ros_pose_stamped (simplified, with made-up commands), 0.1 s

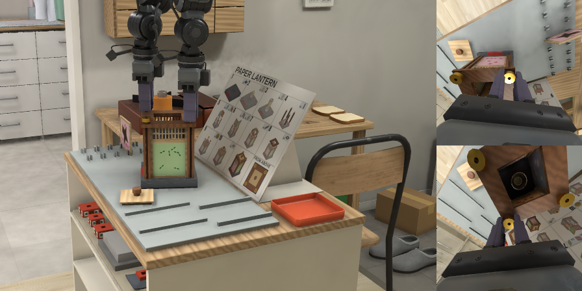R 412 -31 961, 0 0 -100, 55 84 0, 22. L 345 109 960, 0 0 -100, 54 84 0, 22. Base. Camera -182 -1397 1362, 42 85 -31, 90 -44 2
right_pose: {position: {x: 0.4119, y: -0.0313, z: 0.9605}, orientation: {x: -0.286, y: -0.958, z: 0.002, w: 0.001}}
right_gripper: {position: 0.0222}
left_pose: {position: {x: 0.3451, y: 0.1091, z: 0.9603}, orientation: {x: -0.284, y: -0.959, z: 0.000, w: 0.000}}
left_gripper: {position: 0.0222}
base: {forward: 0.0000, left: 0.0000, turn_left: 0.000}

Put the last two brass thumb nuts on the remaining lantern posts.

right_pose: {position: {x: 0.4116, y: -0.0315, z: 0.9595}, orientation: {x: -0.485, y: -0.874, z: 0.000, w: 0.000}}
right_gripper: {position: 0.0000}
left_pose: {position: {x: 0.3450, y: 0.1091, z: 0.9594}, orientation: {x: -0.486, y: -0.874, z: 0.000, w: 0.000}}
left_gripper: {position: 0.0000}
base: {forward: 0.0000, left: 0.0001, turn_left: 0.000}
